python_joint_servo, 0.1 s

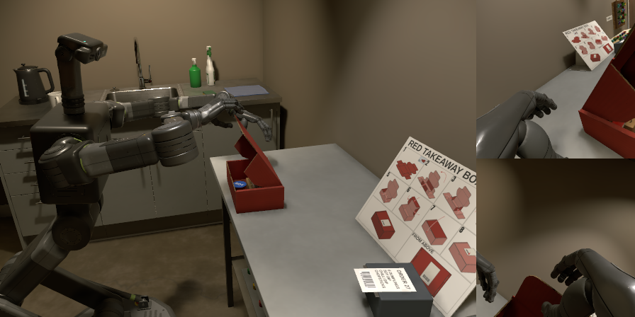R joints 111 22 -100 121 4 -77 102, 520 64 1126, 78 30 -55, 51 20 84, 40, tips 15 19 124, 21 74 126, 4 75 125, -12 76 122, -27 76 109. L joints 80 53 -68 81 105 -44 -5, 624 221 973, 10 -45 -89, -86 41 -30, 85, tips 15 3 124, 21 -97 125, 4 -97 125, -13 -98 121, -27 -97 106. Torso joints 241. Base. Camera 382 -1201 1530, 11 91 -40, 99 -13 -3
right.servo_j([1.932, 0.389, -1.739, 2.119, 0.073, -1.339, 1.773])
right.gripper.move(0.040)
right.move_thumb(0.015, 0.019, 0.124)
right.move_index(0.021, 0.074, 0.126)
right.move_middle(0.004, 0.075, 0.125)
right.move_ring(-0.012, 0.076, 0.122)
right.move_little(-0.027, 0.076, 0.109)
left.servo_j([1.400, 0.923, -1.190, 1.408, 1.825, -0.776, -0.095])
left.gripper.move(0.085)
left.move_thumb(0.015, 0.003, 0.124)
left.move_index(0.021, -0.097, 0.125)
left.move_middle(0.004, -0.097, 0.125)
left.move_ring(-0.013, -0.098, 0.121)
left.move_little(-0.027, -0.097, 0.106)
torso.move(0.241)
base.move(0.000, 0.000, 0.000)

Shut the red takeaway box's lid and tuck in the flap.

right.servo_j([1.868, 0.368, -1.769, 2.052, -0.057, -1.307, 1.808])
right.gripper.move(0.033)
right.move_thumb(0.015, 0.023, 0.124)
right.move_index(0.021, 0.068, 0.126)
right.move_middle(0.004, 0.070, 0.125)
right.move_ring(-0.012, 0.071, 0.122)
right.move_little(-0.027, 0.071, 0.109)
left.servo_j([1.410, 0.808, -1.164, 1.253, 1.886, -0.904, -0.334])
left.gripper.move(0.093)
left.move_thumb(0.015, 0.007, 0.124)
left.move_index(0.021, -0.101, 0.125)
left.move_middle(0.004, -0.101, 0.125)
left.move_ring(-0.013, -0.101, 0.121)
left.move_little(-0.027, -0.100, 0.104)
